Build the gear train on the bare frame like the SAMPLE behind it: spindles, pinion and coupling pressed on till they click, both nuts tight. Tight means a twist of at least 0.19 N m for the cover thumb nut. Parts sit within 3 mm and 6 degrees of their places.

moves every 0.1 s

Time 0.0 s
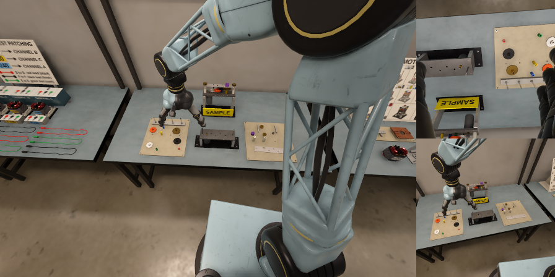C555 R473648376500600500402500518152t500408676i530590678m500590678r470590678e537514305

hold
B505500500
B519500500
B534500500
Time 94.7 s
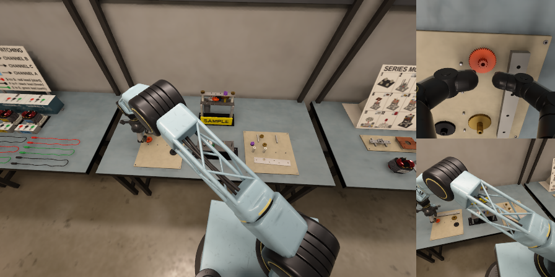C555 R406719408501600507506493600016t500479658i530625657m500518660r470625657e469585333

hold
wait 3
R501499500
hold
hold
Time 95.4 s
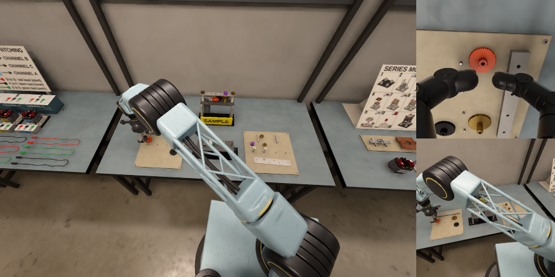C555 R406719408500600507506493600016t500479658i530625657m500518660r470625657e470584333

R500509499
R500518499
R501521499499500500500
R501516500t500502500m500498500
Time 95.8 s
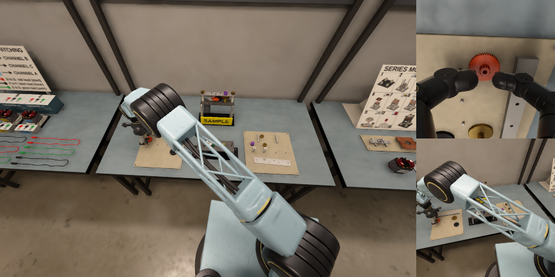C555 R406726407501600506506494600016t500479658i530625657m500518660r470625656e469588334

R501509500500500500500t500505500m500495500
R500505500t500505500m500495500
Rt500505500m500495500
Rt500504500m500495500
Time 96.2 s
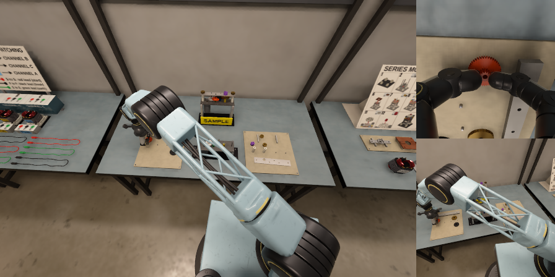C555 R406728407501600506506494600007t500483658i530625657m500513661r470625656e468591335

Rt500499500m500499500
Rt500500499i500499501m500497498r500498502
R500498500t500502497i500496504m500494495r500493506
R502489500t500504497i500491507m500493495
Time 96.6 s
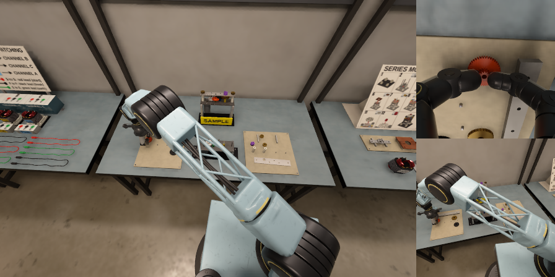C555 R406728407501600506506494600006t500483658i530623659m500512660r470622660e468590334

R506479499i500491508m500493496r500492506
R518472495t500506497i500492506m500493497r500492506e508468492
R532470492i500492506r500492506
R540471490i500492505r500492505
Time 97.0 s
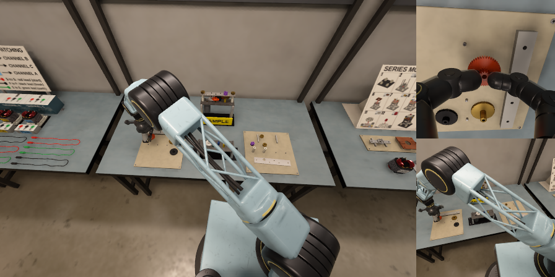C555 R416716405500600507506493600006t500483658i530612667m500512660r470612667e473577332

R544474490t500505497i500492505r500492505
R545476489i500492505r500492505
R545477488i500492505m500492496r500492505
R546479488i500493504r500492505
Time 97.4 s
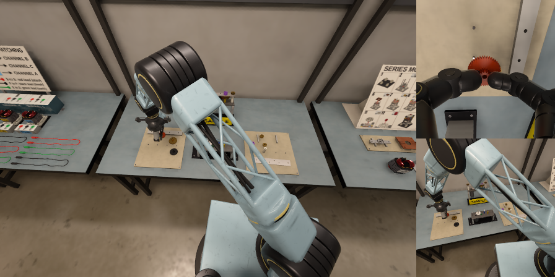C555 R435706401500600507506493600006t500483658i530603673m500513660r470603672e483559329

R547480489i500496502r500492504
R547481489
R547481489i500498501
R547482489i500498501r500497501
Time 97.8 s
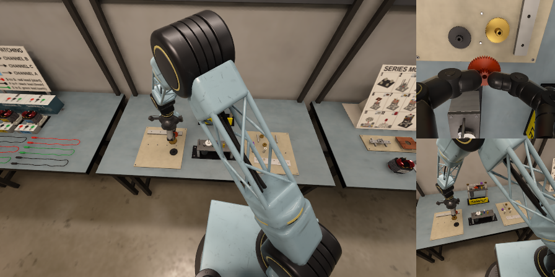C555 R456697396500600507506493600006t500483658i530599675m500513660r470596676e495545325

R548483488499500498500
R548484488
R547484489
R549485489
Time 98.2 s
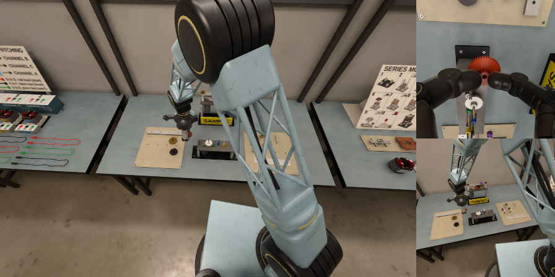C555 R477690391501600507506493600006t500483658i530598675m500513660r470594676e507534321

R549486489
R549488488
R549490488
R549494488
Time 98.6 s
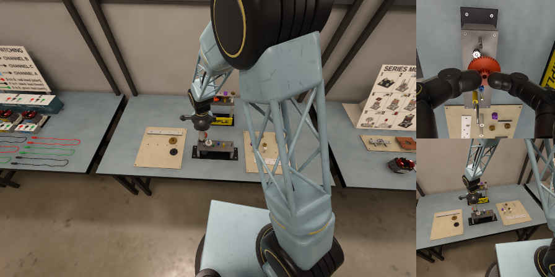C555 R498686385501600507506493600006t500483658i530598675m500513660r470594676e520525317

R546499489
R532508493
R516514497
R505512499
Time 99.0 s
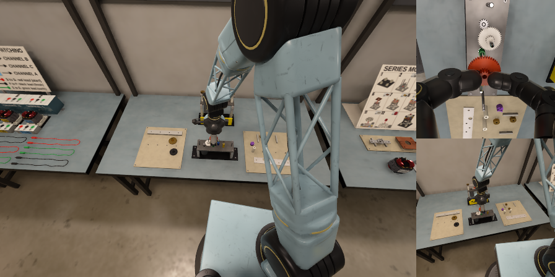C555 R510690382501600506506494600006t500483658i530598675m500513660r470594676e527523317

hold
hold
hold
hold
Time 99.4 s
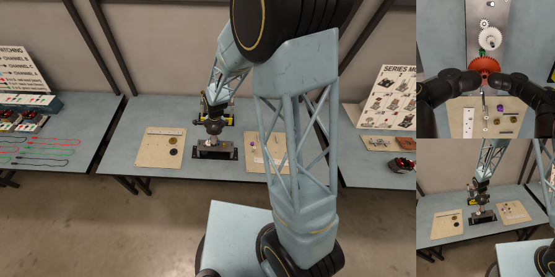C555 R510690383502600506506494600006t500483658i530598675m500513660r470594676e527524318

hold
hold
R500501500
hold
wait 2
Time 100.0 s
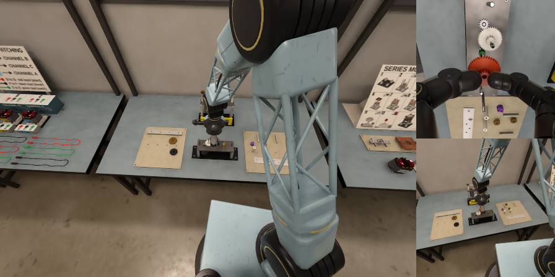C555 R510690383502600506506494600006t500483658i530598675m500513660r470594676e527524318

R500505500
R499511500
R499513500
R500511500
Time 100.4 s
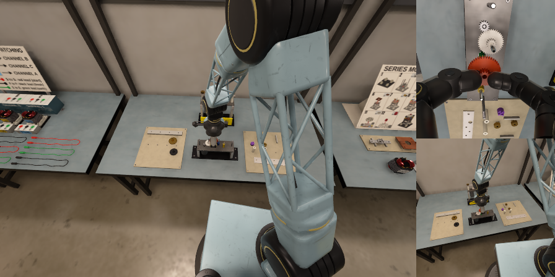C555 R509694383502600506506494600006t500483658i530598675m500513660r470594676e525526321

R501514499
R500518499
R500518500
R500515500
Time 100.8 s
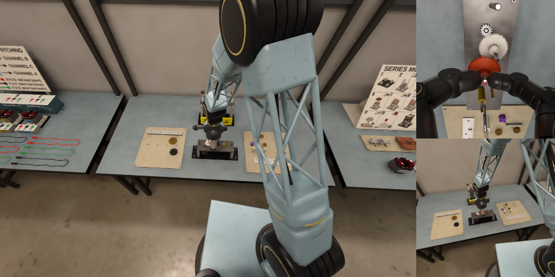C555 R509701382502600506506494600006t500483658i530598675m500512660r470594676e523530326

R500508499
hold
R500500500
hold
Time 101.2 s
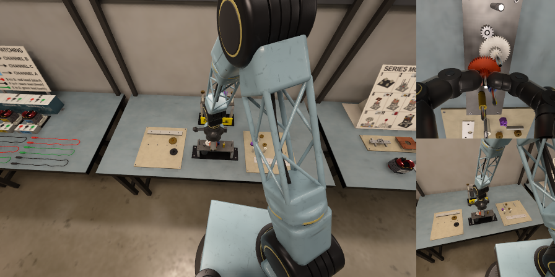C555 R509703383502600506506494600006t500483658i530598675m500513660r470594676e523532327

Rt500504498i500499500m500494498
Rt500501499m500498499
R500501500t500499500i500501500m500501500
Ri500501500
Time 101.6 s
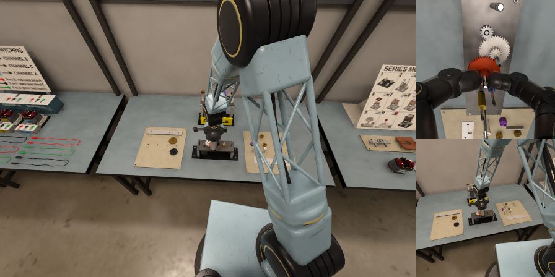C555 R509703383502600506506494600006t500483658i530597675m500512660r470594676e523532328

Rt500498500m500502500
Rm500502500
Rt500496500i500505497m500505500r500506497
Rt500497500i500514491r500516491
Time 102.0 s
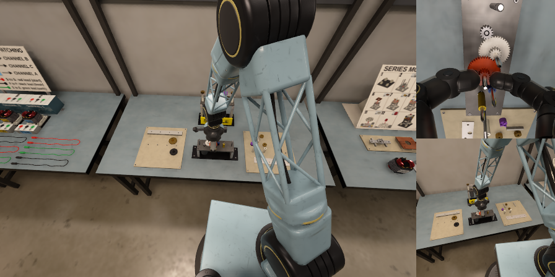C555 R509704383502600506506494600012t500480658i530600674m500516660r470597675e523532328

R500492499t500498500i500516490r500517491
R500481499i500516489r500516490
R492473500499502500500i500514489r500514490
R480471501499504500500i500511492r500513490
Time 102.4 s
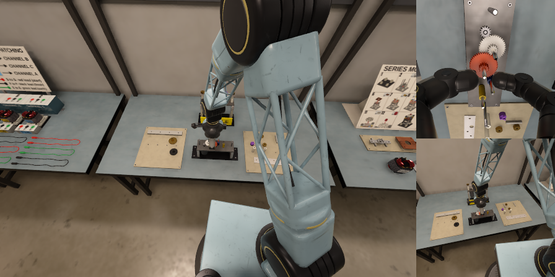C555 R506695383501600506508494600016t500479658i530619661m500518660r470616663e523528323

R465481502500507500500r500509493
R453494502500510500500i500504497r500506496
R447506502500512500500
R447513503500513500500
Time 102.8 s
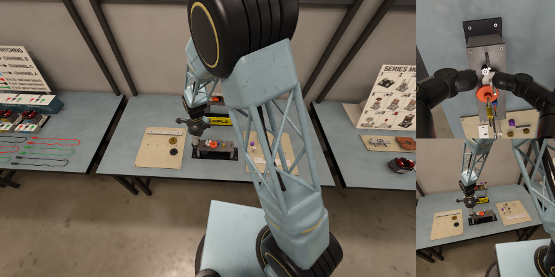C555 R487693383502600505524494597016t500479658i530625657m500518660r470624657e513529318

R449517501501514500500
R450520502501514500500
R451523502501513500500
R452526502501513501500
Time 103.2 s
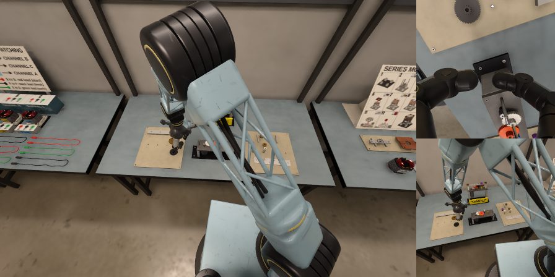C555 R465703384504600505543494590016t500479658i530625657m500518660r470624657e494540318

R455529501501512501500
R460532501501510501500
R471532501501506501500
R485528501501503501500
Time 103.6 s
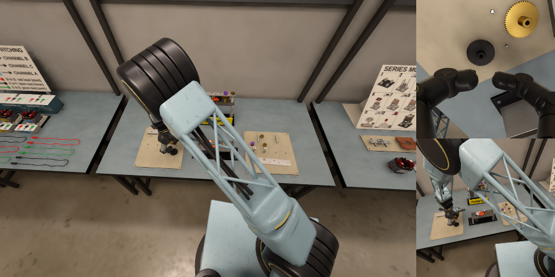C555 R450716385505600505555493583016t500479658i530625657m500518660r470624657e480554320

R495517500
R500507499
hold
hold
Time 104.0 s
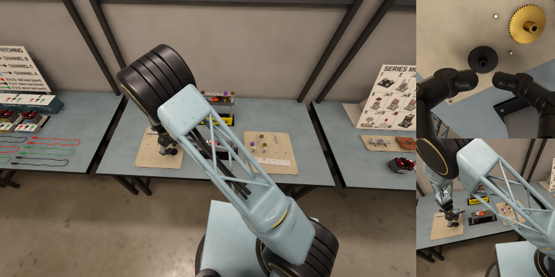C555 R449720385504600505555493583016t500479658i530625657m500518660r470624657e478557321

R500508501
R500517501500499500500
R500520500
R500516500t500502500m500498500
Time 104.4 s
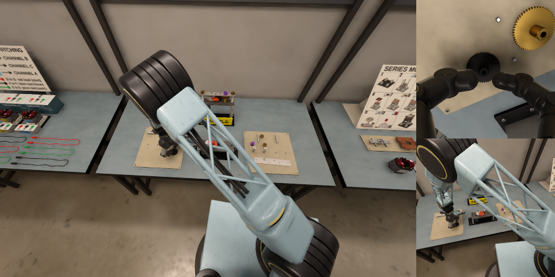C555 R449726385504600505555493584016t500479658i530625657m500518660r470624657e476561323

R501510500t500505500m500494500
R501504500t500505500
Rt500505500m500494500
Rt500504500m500494500
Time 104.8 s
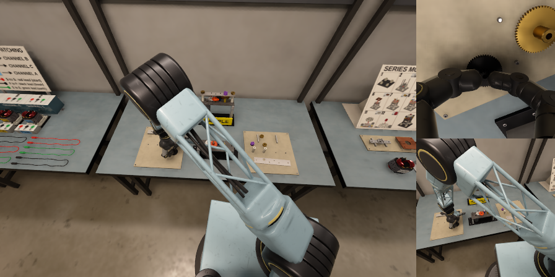C555 R449728385504600505555493584006t500483658i530625657m500513661r470624657e476563325

R500500500t500499500m500499499
Rt500501498i500499501m500496497r500498501
R501499500t500502497i500495504m500493495r500494505
R502488500t500504497i500492506m500492495r500493506
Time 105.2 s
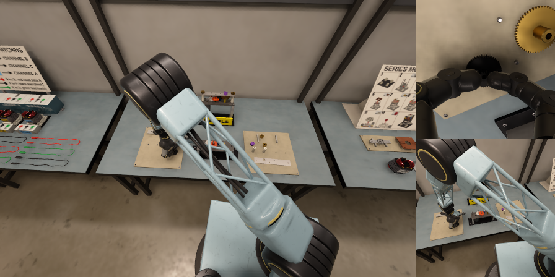C555 R449728385504600505555493584006t500482658i530622659m500512660r470621660e476563324

R504475500500499500500i500492506r500492506
R512463500500497500500t500505497i500492506m500492496r500492506
R523457500500494500500i500492506r500492506
R532456500500492500500i500492505r500492505
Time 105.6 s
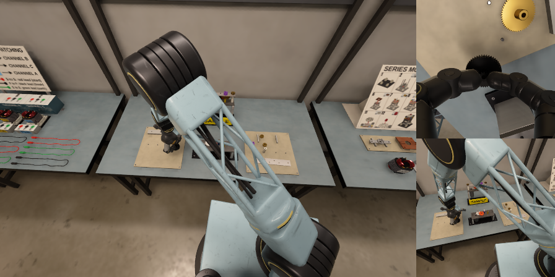C555 R456711385503600506549493587006t500482658i530612667m500512660r470612667e483551321

R538458500499491499500i500492505r500492505
R540461500499490499500i500492505r500492505
R541463501499489499500i500492505r500492505
R543465501499489499500i500492505r500492505
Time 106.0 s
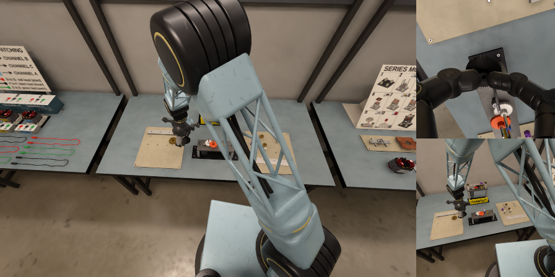C555 R473695385503600506535493594006t500482658i530603672m500512660r470602673e499536317

R544466500499489499500i500492504
R546468500499489499500
R547469500499489499500
R547471500499490499500i500497501
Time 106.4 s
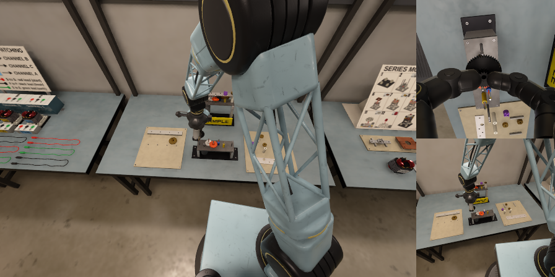C555 R493681385502600507518493598006t500482658i530596676m500512660r470598675e517524312

R548473501499491499500
R550477501500491499500
R549483501500493500500
R534499500499496500500
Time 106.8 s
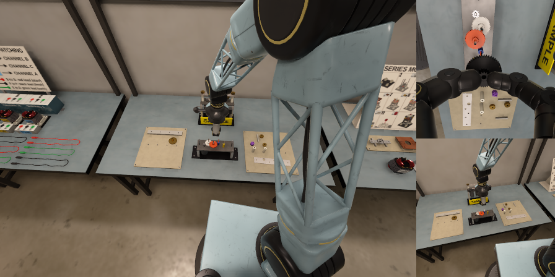C555 R514672386501600507507493600006t500482658i530594676m500512660r470598676e532517307

R518513500
R506513501
hold
hold
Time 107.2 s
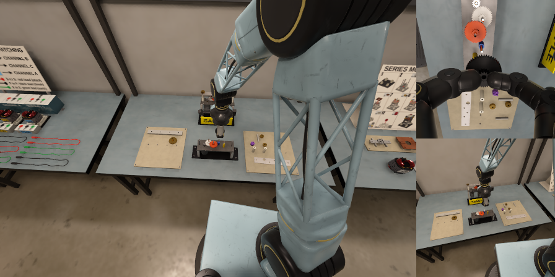C555 R517676385501600506506494600006t500482658i530594676m500512660r470598676e533518310

hold
R500510500500500499500
R500520500
R500526501
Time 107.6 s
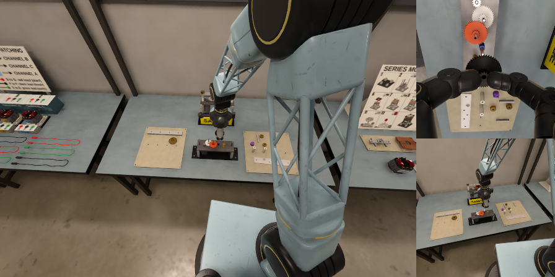C555 R517682385502600506506494600006t500482658i530594676m500512660r470598676e532519313

R500527501e489514518
R500526500500500500500
R499523499
R500517500
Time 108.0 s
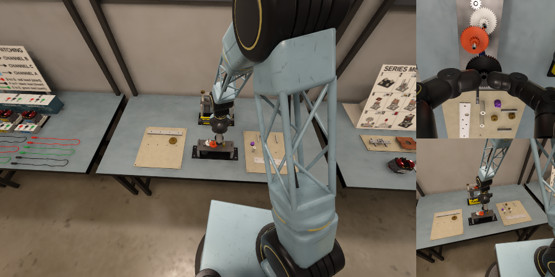C555 R517692385503600505506494600006t500482658i530594676m500512660r470598676e528525320

R500513500500500500500
R500512500
R500514500
R500515500
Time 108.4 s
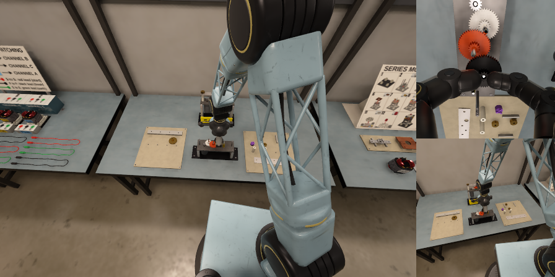C555 R517698386503600505506495600006t500482658i530594676m500512660r470598676e526529325

R500514500
R500508500
hold
hold
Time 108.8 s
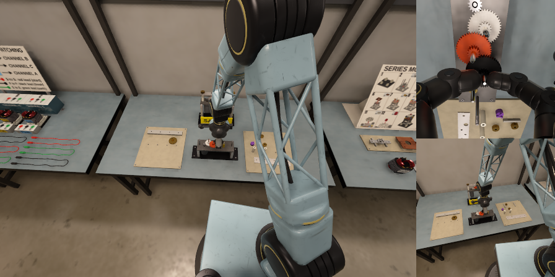C555 R516701386503600505506494600006t500482658i530594676m500512660r470598676e525531328

Rt500504498m500494498
R500501500t500501499m500498499
Rt500499500m500501500
hold
